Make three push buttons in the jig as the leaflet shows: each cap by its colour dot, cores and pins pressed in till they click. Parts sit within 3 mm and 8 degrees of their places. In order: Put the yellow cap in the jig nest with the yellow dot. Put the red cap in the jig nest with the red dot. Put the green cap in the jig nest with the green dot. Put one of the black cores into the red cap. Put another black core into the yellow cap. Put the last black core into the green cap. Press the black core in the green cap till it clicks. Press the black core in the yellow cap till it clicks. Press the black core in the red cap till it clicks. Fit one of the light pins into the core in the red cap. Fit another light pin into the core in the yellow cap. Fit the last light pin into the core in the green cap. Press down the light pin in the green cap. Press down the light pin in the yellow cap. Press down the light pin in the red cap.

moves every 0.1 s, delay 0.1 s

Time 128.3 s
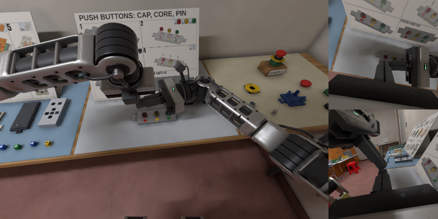C550 R480584328405505470470500595001e574580285 L480580329495591542599500513002e413544300 E500550

hold
hold
hold
R505500501
R512501504
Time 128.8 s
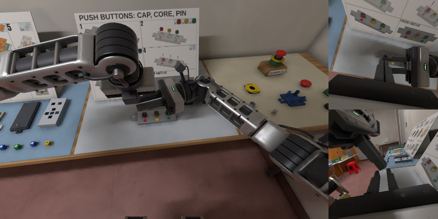C550 R480584328405505470470500595020e574580285 L480580329495591542599500513002e413544300 E500550

R518501506
R520501507
R519501506
R518502505
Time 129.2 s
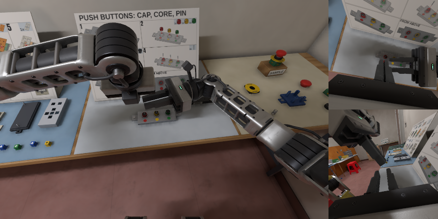C550 R487585330405505470470500595020e578579285 L480580329495591542599500513002e413544300 E500550

R513501504
hold
hold
hold
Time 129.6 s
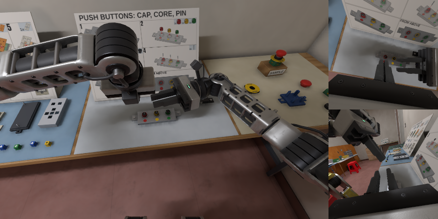C550 R492585331405505470470500595020e579579285 L480580329495591542599500513002e413544300 E500550

R505500500499504497500
R512500501497508494500
R517500502495511491500
R519500503495513489503
